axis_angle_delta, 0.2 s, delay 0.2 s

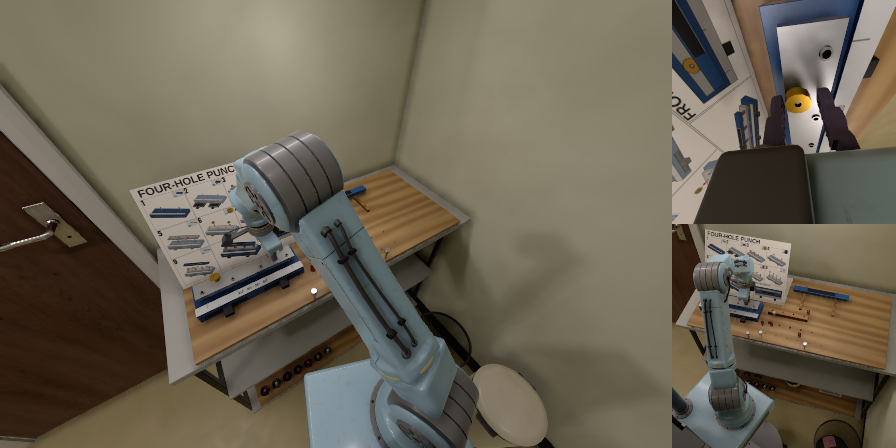R 504 276 83, 0 0 -100, -90 -44 0, 33. Head -12 45. Camera 19 168 642, 69 -14 -71, -20 -98 0

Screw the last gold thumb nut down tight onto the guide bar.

position: -1.0 0.8 0.0; rotation: 0.00 0.00 1.00 51.9
head: 0.1 0.0
